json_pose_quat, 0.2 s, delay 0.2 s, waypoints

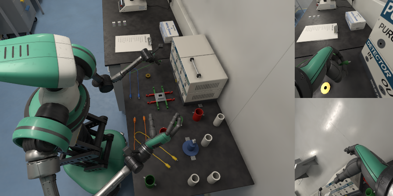R 503 -68 342, 8 98 16, 92 -14 37, 96, tips 15 -12 123, 21 106 124, 4 106 125, -13 107 122, -28 104 102. L 464 522 74, 53 8 -84, 36 -92 13, 2, tips 17 -35 106, 19 -57 108, 7 -45 61, -10 -43 55, -22 -42 50. Base. Camera 474 -457 1016, -5 58 -82, 100 9 -1
{"right": {"position": [0.503, -0.068, 0.342], "rotation": [0.398, -0.383, -0.523, -0.649], "gripper": 0.096, "thumb": [0.015, -0.012, 0.123], "index": [0.021, 0.106, 0.124], "middle": [0.004, 0.106, 0.125], "ring": [-0.013, 0.107, 0.122], "little": [-0.028, 0.104, 0.102]}, "left": {"position": [0.464, 0.522, 0.074], "rotation": [0.013, 0.940, 0.193, 0.280], "gripper": 0.002, "thumb": [0.017, -0.035, 0.106], "index": [0.019, -0.057, 0.108], "middle": [0.007, -0.045, 0.061], "ring": [-0.010, -0.043, 0.055], "little": [-0.022, -0.042, 0.050]}, "base": [0.000, 0.000, 0.000]}

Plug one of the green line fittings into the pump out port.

{"right": {"position": [0.503, -0.068, 0.343], "rotation": [0.397, -0.389, -0.524, -0.646]}, "left": {"position": [0.497, 0.462, 0.133], "rotation": [0.133, 0.935, 0.174, 0.280], "gripper": 0.000, "thumb": [0.021, -0.055, 0.094], "index": [0.023, -0.038, 0.094], "middle": [0.007, -0.045, 0.062], "ring": [-0.011, -0.044, 0.056], "little": [-0.021, -0.041, 0.051]}, "base": [0.001, 0.001, 0.000]}
